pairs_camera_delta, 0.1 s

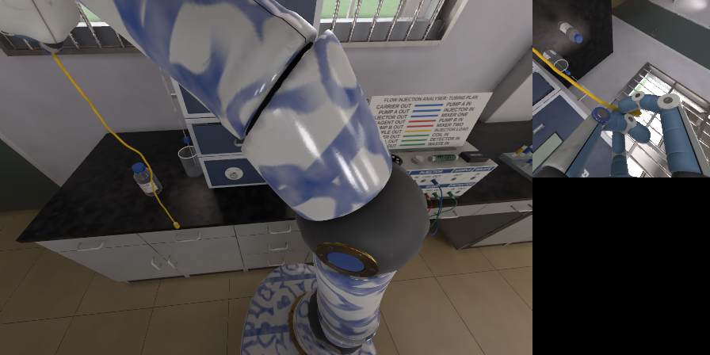R -334 -207 276, -67 -9 73, -36 -83 -43, 14, tips 0 28 103, 8 0 127, -8 0 127. Base. Head -5 47. Camera 747, 0 -68 -73

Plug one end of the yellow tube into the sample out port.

position x=+1 y=+0 z=-2 rotation rx=+0.0 ry=-0.1 rz=+0.0 grip=-1 thumb thumb_x=+0 thumb_y=+0 thumb_z=+0 index index_x=-16 index_y=+0 index_z=-12 middle middle_x=+16 middle_y=+0 middle_z=-11 | base forward=+0 left=+0 turn_left=+0.0
